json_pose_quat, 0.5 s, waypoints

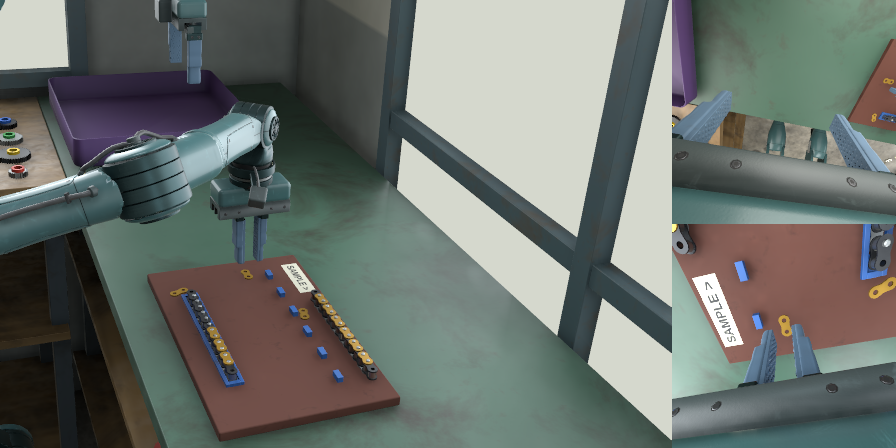R 533 -85 54, 0 0 -100, -100 -2 0, 19. L 507 202 267, 0 0 -100, 0 -100 0, 110. Base. Camera 127 -1281 727, 38 82 -44, 92 -39 7
{"right": {"position": [0.533, -0.085, 0.054], "rotation": [0.001, 0.715, -0.699, 0.001], "gripper": 0.019}, "left": {"position": [0.507, 0.202, 0.267], "rotation": [0.000, -1.000, 0.000, -0.001], "gripper": 0.110}, "base": [0.000, 0.000, 0.000]}

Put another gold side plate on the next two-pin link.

{"right": {"position": [0.532, -0.083, 0.026], "rotation": [0.001, 0.715, -0.699, 0.002]}}
